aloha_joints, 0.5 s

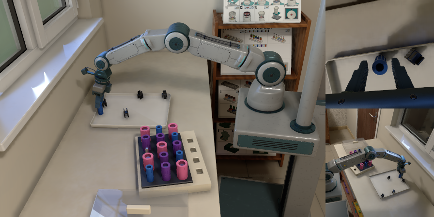R joints -7 65 -9 51 11 49 -7, 808 46 64, 26 2 -97, 8 -100 0, 39. Torso joints 505. Base. Camera 152 1232 841, 24 -81 -53, -97 -25 -5
[-0.123, 1.141, -0.155, 0.891, 0.193, 0.860, -0.114, 0.36, 0.505, 0.000, 0.000, 0.000]

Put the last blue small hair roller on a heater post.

[-0.122, 1.158, -0.152, 0.895, 0.194, 0.837, -0.115, 0.36, 0.505, 0.000, 0.000, 0.000]
